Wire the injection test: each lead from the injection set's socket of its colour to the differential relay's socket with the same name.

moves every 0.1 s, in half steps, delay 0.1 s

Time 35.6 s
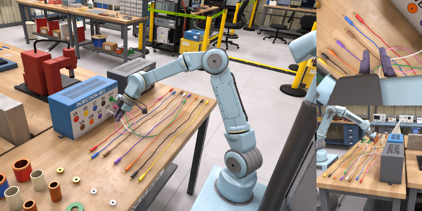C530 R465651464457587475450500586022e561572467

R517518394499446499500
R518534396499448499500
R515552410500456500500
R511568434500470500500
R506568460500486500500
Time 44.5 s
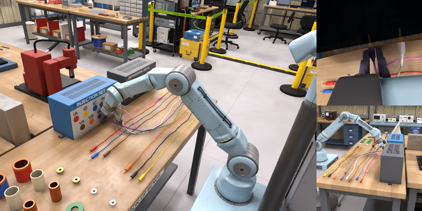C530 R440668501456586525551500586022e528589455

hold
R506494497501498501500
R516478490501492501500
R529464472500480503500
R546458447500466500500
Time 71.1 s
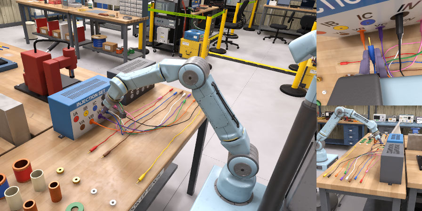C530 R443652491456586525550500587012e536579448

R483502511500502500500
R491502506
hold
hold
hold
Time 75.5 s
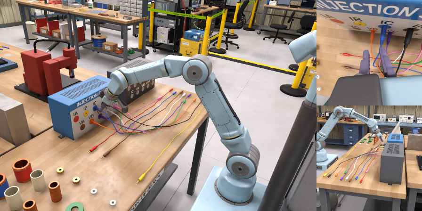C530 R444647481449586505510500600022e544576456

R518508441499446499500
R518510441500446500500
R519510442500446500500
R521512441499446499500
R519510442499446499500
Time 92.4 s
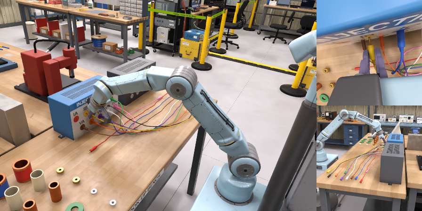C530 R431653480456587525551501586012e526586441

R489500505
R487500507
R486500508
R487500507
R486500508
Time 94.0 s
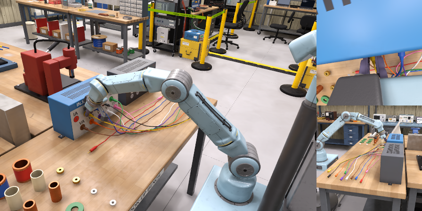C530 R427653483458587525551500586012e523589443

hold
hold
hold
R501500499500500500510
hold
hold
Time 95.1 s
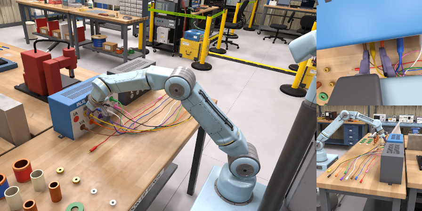C530 R431649480454586522542500591022e528584443

R529482464500452500500
R520494464500448500500
R512504463500446500500
R509508466500446500500
R509510466500446500500
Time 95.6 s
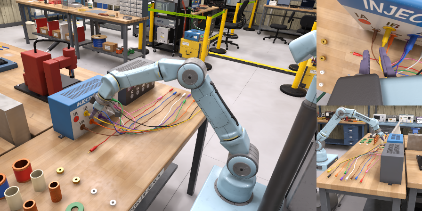C530 R436647470449586498495499600022e537580453

R509512466499446499500
R509510466500444500500
R509510469500446500500
R510510468501446499500
R510510468501446499500
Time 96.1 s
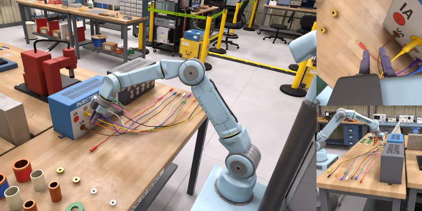C530 R439650461457587474447500585022e538583463

R512518466500446500500
R512532466500446500500
R510550468500454500500
R509572472500468500500
R506574480500482500500
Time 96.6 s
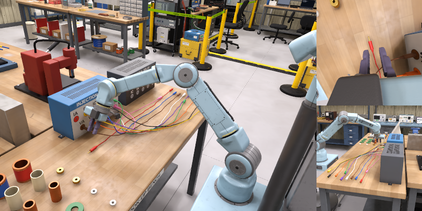C530 R442661452473587458416499554022e533592470

R503554489
R503532494
R501516496
hold
R500502500
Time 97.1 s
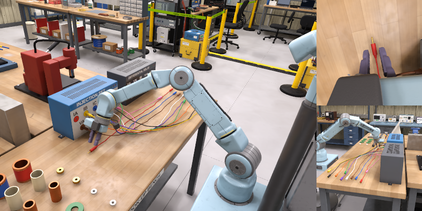C530 R442670450474587457414500551022e531594472

hold
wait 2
R497514500
R494528500
R494534500
R500528500
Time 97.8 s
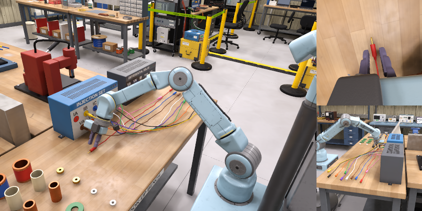C530 R441674450474587457414500551022e529597473

R500522500
R499514501
hold
R500502500500500500478
hold
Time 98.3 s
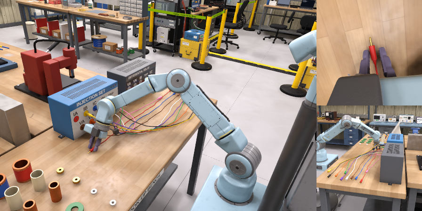C530 R441678450474587457414500551022e528598473

hold
hold
hold
hold
hold
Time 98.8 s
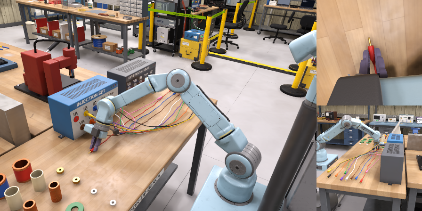C530 R441678450474587457414500551012e528598473

hold
R500482500500502500500
R500456503500506500500
R497422506500520500500
R494408508500534500500
R491428508500544500500
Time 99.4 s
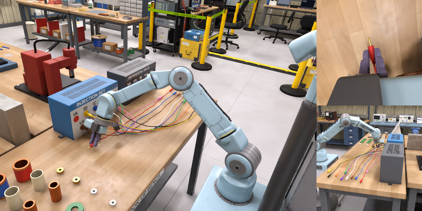C530 R441666451470587460420500560012e533590469

R491458511500550500500
R490478513500554500500
R490482513500554500500
R490484513500554500500
R491486514500554500500
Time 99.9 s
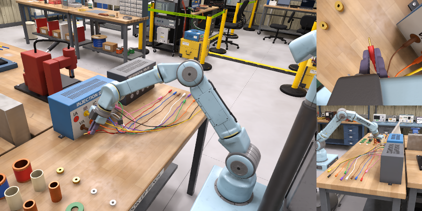C530 R438656454455587479458500591012e537581456

R491486514500554500500
R491486514500556500500
R491486514500554500500
R491484514500554500500
R490486515500554500500
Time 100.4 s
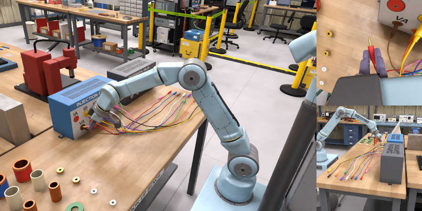C530 R436652458450586504508500600012e535578440

R486488517500554500500
R474500522501548501500
R461512529501540501500
R460514528500524500500
R467508521500510500500
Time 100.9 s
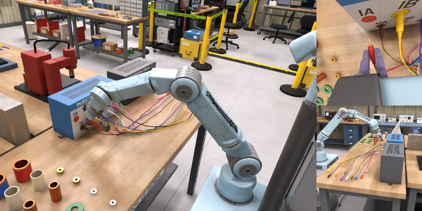C530 R429652464456586525549500587012e526585430

R481502512
R490500507
hold
hold
hold
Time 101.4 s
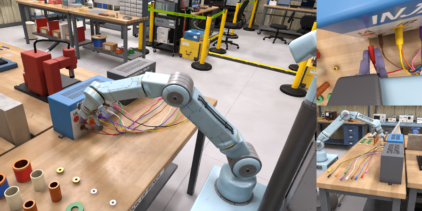C530 R425652467456586526551500586012e523588431

R500500500
R496500501497500500500
R491498503
R490498504
R491498506
R490500507
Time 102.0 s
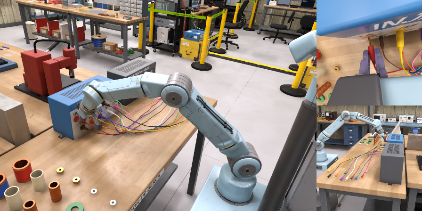C530 R424652467456586525551501586012e522589433

R489500508
R487498507
R490498507
R486498508
R486498508
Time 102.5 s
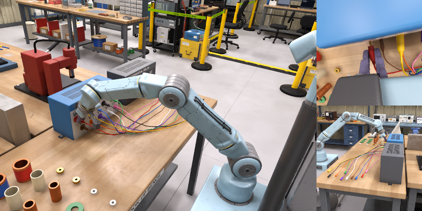C530 R421652469457587525551501586012e520592434

R486498508
R483498511
R481498512
R499502501500500500500
R499500501503500503500
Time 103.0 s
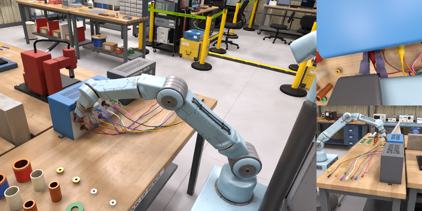C530 R421652469458588524552501586012e519593434

hold
hold
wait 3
R496498504501498501500
R491498506
R487498510
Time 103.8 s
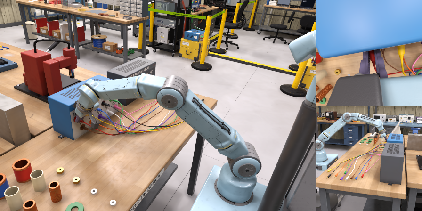C530 R421652469457587525551501586012e519593434

R483498511
R480498514
R476498515
R477498514
R476498515
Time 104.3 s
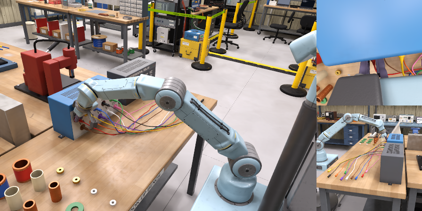C530 R419652470458588524552501586012e517595436

R476498515
R474498517
R469498519
R496504501500500500500
hold
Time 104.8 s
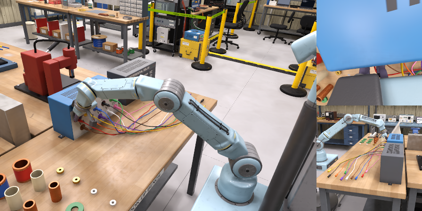C530 R419652470460588523551501586012e516596436

hold
hold
hold
hold
R497504500
R501504499
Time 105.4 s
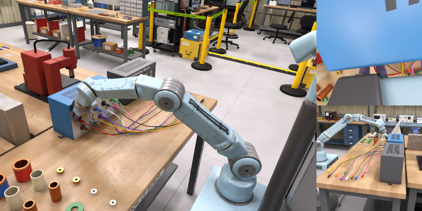C530 R419652470459588524551501586012e517596436

hold
hold
R501504499499500499510
hold
hold
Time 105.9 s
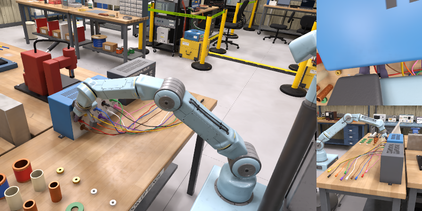C530 R419653470459588523551501586021e517595436

hold
R501498499500502500500
R514486495501508501500
R530472496501514501500
R556466521501524501500
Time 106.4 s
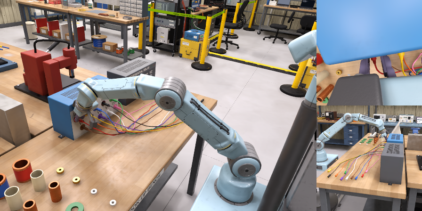C530 R422650469459588526555501583022e519592433

R578472552500534500500
R585484573500536500500
R584496586500534500500
R582504596501532499500
R579504596501530499500
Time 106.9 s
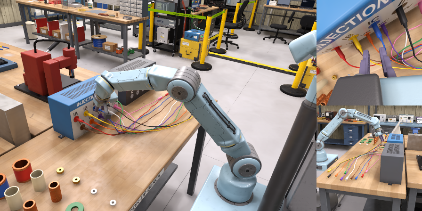C530 R443646489469587538578501562022e529582434

R581506597500530500500
R581504597500528500500
R579504596500528500500
R578506594500530500500
R581504597501530499500
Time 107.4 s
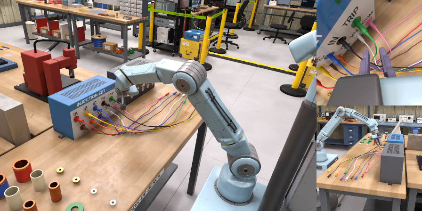C530 R465648516480587545592501538022e534580442

R579506596501530499500
R579506596500530500500
R579506593500528500500
R579504593500528500500
R581504594500530500500
